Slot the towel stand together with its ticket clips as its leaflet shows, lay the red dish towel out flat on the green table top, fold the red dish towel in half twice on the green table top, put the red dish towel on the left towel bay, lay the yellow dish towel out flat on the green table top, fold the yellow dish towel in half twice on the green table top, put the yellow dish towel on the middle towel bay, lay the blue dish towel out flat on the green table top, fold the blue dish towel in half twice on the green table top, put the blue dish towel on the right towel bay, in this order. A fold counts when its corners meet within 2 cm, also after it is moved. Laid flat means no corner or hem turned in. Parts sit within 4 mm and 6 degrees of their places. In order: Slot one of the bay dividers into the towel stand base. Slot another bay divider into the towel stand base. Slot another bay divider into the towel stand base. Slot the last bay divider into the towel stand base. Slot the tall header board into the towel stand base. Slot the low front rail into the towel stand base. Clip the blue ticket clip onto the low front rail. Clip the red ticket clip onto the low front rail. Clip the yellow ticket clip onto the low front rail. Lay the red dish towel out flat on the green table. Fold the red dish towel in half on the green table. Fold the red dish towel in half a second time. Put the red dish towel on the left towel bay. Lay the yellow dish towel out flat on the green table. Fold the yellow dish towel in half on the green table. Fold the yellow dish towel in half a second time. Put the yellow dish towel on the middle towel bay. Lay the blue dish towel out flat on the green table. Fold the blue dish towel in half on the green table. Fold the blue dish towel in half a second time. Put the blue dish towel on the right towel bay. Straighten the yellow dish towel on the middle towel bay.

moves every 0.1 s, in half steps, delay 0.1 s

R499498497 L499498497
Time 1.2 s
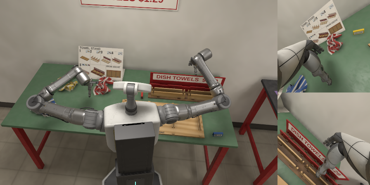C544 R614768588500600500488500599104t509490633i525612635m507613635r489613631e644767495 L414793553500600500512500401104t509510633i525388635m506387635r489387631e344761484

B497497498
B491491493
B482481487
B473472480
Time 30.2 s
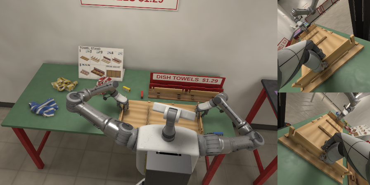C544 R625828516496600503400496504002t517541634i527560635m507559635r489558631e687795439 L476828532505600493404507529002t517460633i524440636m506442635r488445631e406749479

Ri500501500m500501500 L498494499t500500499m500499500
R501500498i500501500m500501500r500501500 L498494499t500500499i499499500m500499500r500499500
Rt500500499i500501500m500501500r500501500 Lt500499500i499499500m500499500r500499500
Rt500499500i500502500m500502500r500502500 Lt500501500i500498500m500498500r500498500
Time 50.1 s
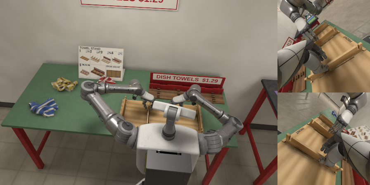C544 R578816524498600501401498512024t515531634i525571635m507571636r489572631e666797470 L526816530500600500401500511024t515470634i525429636m507429635r489429631e425743499

R553442549498534499500 L511446553500466500500
R561458554499536497500 L515458559500464500500
R567472557501534498500 L520472562503464499500
R570482559500534500500 L523482564503464499500e532488521
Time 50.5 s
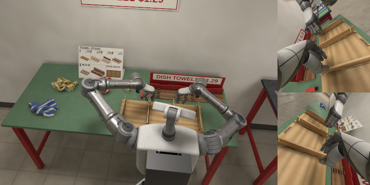C544 R589805535500600500407500536024t515531634i525571635m507571636r489572631e670789471 L529805542500600499401500486024t515470634i525429636m507429635r489429631e428737499

R572486560500536500500 L524486567502464501500e536494525
R574486561503536499500 L524486567502464501500e538500526
R572486560503536499500 L524488567503464499500e539502525
R570486559501536498500 L524486567501466498500e543502525
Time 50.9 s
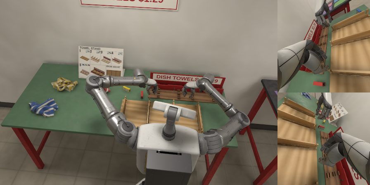C544 R605801549499600500419500559024t515531634i525571635m507571636r489572631e673785470 L533801556500600500408500460024t515470634i525429636m507429635r489429631e435735504

R572486560501536498500 L524486567503464499500
R573486562503536499500 L522488566503464499500
R573486562503536499500 L522488566502464501500
R572486560501536498500 L524486567502464501500
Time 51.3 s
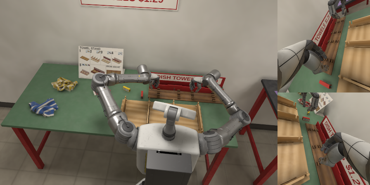C544 R620799563499600500438500578024t515531634i525571635m507571636r489572631e673782471 L538799571500600500422500437024t515470634i525429636m507429635r489429631e443735509

R572486560501536498500 L524486567503464499500
R569486560501536498500 L522486566503464499500e563502522
R569486560503536499500 L522486566502464501500e570500522
R569486560503536499500 L524486567502464501500e576504520
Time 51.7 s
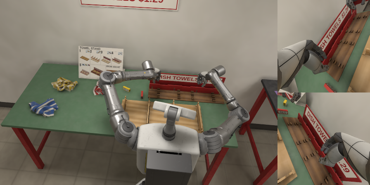C544 R636796576499600499461500592024t515531634i525571635m507571636r489572631e670778475 L543796586501600500442500419024t515470634i525429636m507429635r489429631e455735514

R569486560502534497500 L522488566502466501500e580510521
R565488560502534497500 L521490565503466499500e582510517
R556490560502532497500 L519492564503468499500
R543496557502528497500 L515498562502472501500
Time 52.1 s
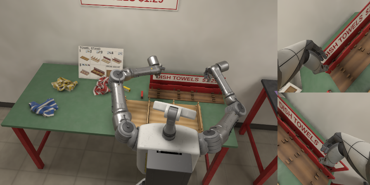C544 R651794590499600500486500599024t515531634i525571635m507571636r489572631e665772482 L548793601501600499465500407024t515470634i525429636m507429635r489429631e471735518

R527502554501524498500 L511506557502476501500
R512512551501520498500 L508514551502480501500
R504516546502518497500 L505518544502484501500
R500520532502512497500 L501524531502488501500
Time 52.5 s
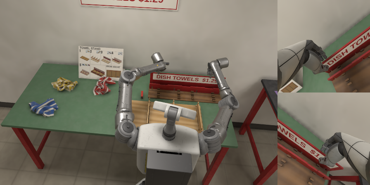C544 R658795602498600499504501600024t515531634i525571635m507571636r489572631e654766492 L551794614501600499482499402024t515470634i525429636m507429635r489429631e488740520

R498524520502506497500 L500530516502492501500
R495530509 L499534506
R495534501501502498500 L497534501
R496532495 L498534496
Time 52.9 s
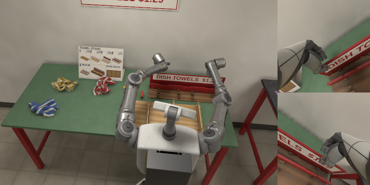C544 R659800608500600500510500599024t515531634i525571635m507571636r489572631e646765496 L552800620500600499489499401024t515470634i525429636m507429635r489429631e497746520

R496526495 L496530495
R496518495 L496520495
R496512495 L496510495
L496504495
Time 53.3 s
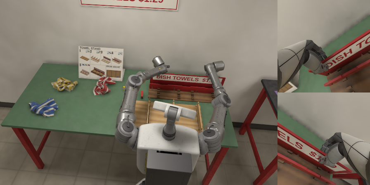C544 R659807608500600500511500599024t515531634i525571635m507571636r489572631e646769496 L552806620500600500489500401024t515470634i525429636m507429635r489429631e497750520

hold
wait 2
R496498495
hold
R492496493 L495496493
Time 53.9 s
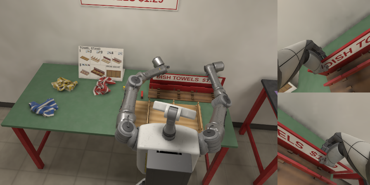C544 R659808608500600500511500599024t515531634i525571635m507571636r489572631e646769496 L552807620500600500489500401024t515470634i525429636m507429635r489429631e497750520

L493496492
R495496493
hold
hold
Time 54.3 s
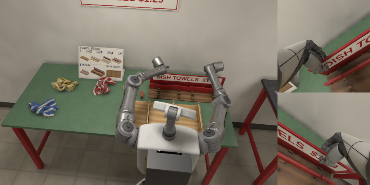C544 R658807608500600500511500599024t515531634i525571635m507571636r489572631e647770496 L551807620500600500489500401024t515470634i525429636m507429635r489429631e496750520

Rt500501500m500498500 Lt500498499i500503499m500501500r500501500
Rt501505500i500496500m500495500r500496500 Lt501495500i500506499m500504500r500505500
Rm500494500 Lt501495500i500506500
Rt501505500i500495500m500494499r500496500 Li500504500m500505500r500505500
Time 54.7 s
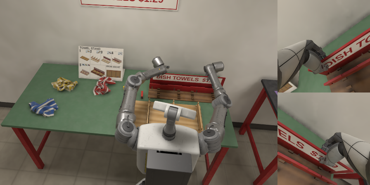C544 R658808608500600500511500599019t516533634i525569635m507568636r489570631e647770495 L551807620500600500489500401018t516467634i525433635m507432635r489432631e496750520

Rt501504500i500495500m500494499r500496500 Lt501496500i500505500m500505500r500505500
Rt501504500i500495500m500494500r500496500 Lt501496500i500506500m500505500r500505500
Rt501504500i500495500r500496500 Lt501496500m500505500r500505500
Rt501504500i500495500m499495500r500496500 Lt501496500i500505500m500505500r500505500
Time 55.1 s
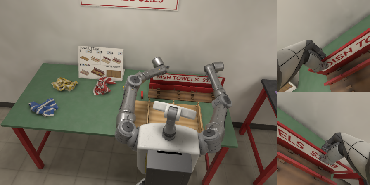C544 R658807608500600500511500599009t516538634i525564635m507562635r489565631e647770495 L551807620500600500489500401009t516462634i525438636m507437635r489437631e496750520

Rt500499500i500495500m499500500r500496500 Lt500501500i500501499m500505500r500505500
Ri500495500r500495500 Lm500505500r500505500
Rt501507498i499498499m500497499r500494500 Lt501492497i499505498m500501499r500501499
Rt502516496i498496498m500495498r500493500 Lt502483495i499508498m500501499r500502499
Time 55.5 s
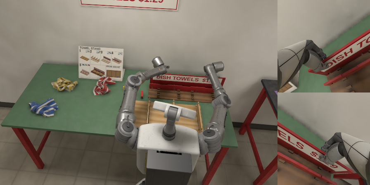C544 R658807608500600500511500599007t516536635i525558636m506560636r489559631e647770495 L551807620500600500489500401006t516464635i525441635m507442636r489443632e496750520

Rt503522493i498493496m500493497r500495499 Lt503477492i498511497m499502498r500502499
Rt502521492i498491496r500496498 Lt502479493m499504498r500502499
Rt502520492m500493497r500494497 Lt502480493i498511495r500503499
Rt502520493r500495498 Lt502481493
Rt502520493 Lt502481493
Rt502520493 Lt502481493
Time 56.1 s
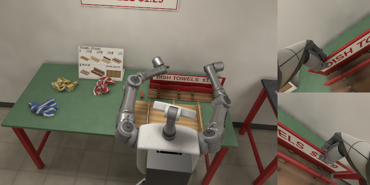C544 R658807608500600500511500599003t517539634i524558635m507559635r488558632e647770495 L551807620500600500489500401003t517461634i526442635m506441635r488442632e496750520

R496494495t502520493 L499494495t502481493i497511496
R498488496t502520493i499492497 L499488495t502481493e514496496
R498476496t502520493 L498478496t502481493
R496464495t502520493 L496466495t502481493r500504498
R495454493t502520493 L495456493t502481493
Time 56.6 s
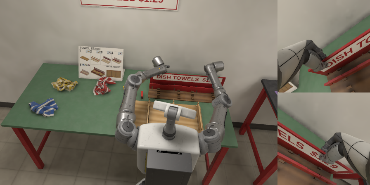C544 R658806608500600500511500599003t517539634i524559635m507559636r488558632e647769496 L551805620500600500488500401003t517461634i525442636m506441635r488441632e496748520

R495448493t502520493r500494497 L497450494t502481493i498512495
R497444494t502520493 L497446494t502481493r500503499
R497442494t502520493 L495444493t502481493
R490444490t502520493r501495498 L491444488t502481493
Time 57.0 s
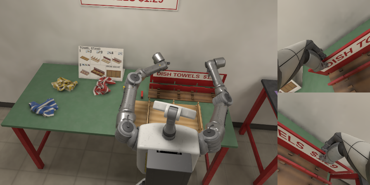C544 R658796608500600500511500599003t517539635i524558635m507559636r488558632e647764496 L551796620500600500488500401003t517461634i525442635m506441635r488442632e496743520

R483448481t501520493 L485450482t501481493
R471458470t501520493 L473458471t501481493e459468495
R459472458t501520493 L459470458t501481493
R448480450t501520493i499493497e534524476 L449482448t501481493
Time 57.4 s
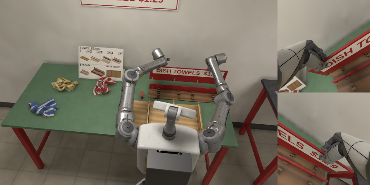C544 R656786605500600500511500599003t517539635i524558635m507559636r489558632e650762495 L549786617500600500489500401003t517461634i525442635m506441635r488442632e489736519

R439488445t501520493 L440488443t501481493
R436494443t501520493 L437494441t501481493
R437496445t501520493r500494497 L438496444t501481493
R437496445t501520493i499493498 L439498445t501481493e426490481
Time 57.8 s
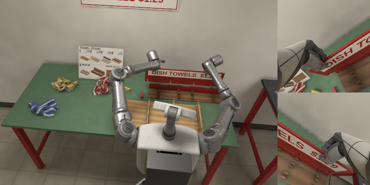C544 R644784594501600501511499599003t517539635i525558635m507559636r489558632e659769488 L537784605500600501489501401003t517461634i525442635m506441635r488442632e468730516

R437498445t501520493 L439500445t501481493e430490478
R437498445t501520493 L438498444t501481493i497512495m500503498e432490475
R437498445t501520493 L438498444t501481493e434492471
R435498444t501520493 L437498445t501481493e436496470
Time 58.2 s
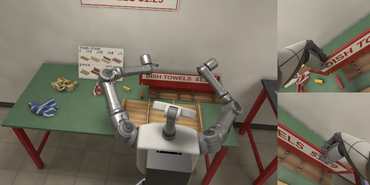C544 R632784582500600501511499599003t517539635i525558635m507559636r489558632e662774484 L525784594500600501489501401003t517461634i525442635m506441635r488442632e451727510

R435498444t501520493 L439498446t501481494e438496467
R437498445t501520493 L439498445t501481494e441498466
R437498445t501520493 L439498445t501481494r501504498e441496462
R437498445t501520493 L439498445t501481493e441494457
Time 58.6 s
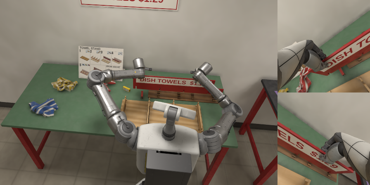C544 R619784571500600501511499599003t517539635i525558635m507559636r489558632e663778483 L512784582500600501489501401003t517461635i524442636m506441635r488442632e436726502

R437496445t501520493 L439498445t501481493
R440498447t501520493e497492505 L443500447t501481493m500503499r500503499
R443500451t501520493e512470500 L445500450t501481493
R453504457t501520493e512466500 L456504456t500481493i498513495
